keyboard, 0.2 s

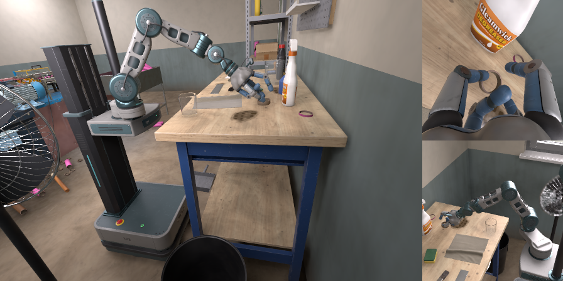R 201 239 878, 71 68 -19, -27 1 -96, 34, tips 0 -23 156, 48 0 158, 0 29 161, 23 0 105. Camera 1195, -4 44 90, 100 8 0

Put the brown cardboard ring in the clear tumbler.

> a39 r25 s2 q4 x15
